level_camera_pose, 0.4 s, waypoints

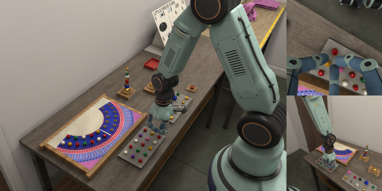R 105 788 763, 0 100 -1, -53 -1 -85, 11, tips 0 -20 144, 9 5 142, -9 5 142. Base. Camera 1646, 3 62 78, 100 -5 0
R526697441500600499447499415011t500500500i500500500m500500500 B500500500

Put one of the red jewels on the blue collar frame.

R526698441500600499447499415023t500499502i508505505m492505505 B499500500
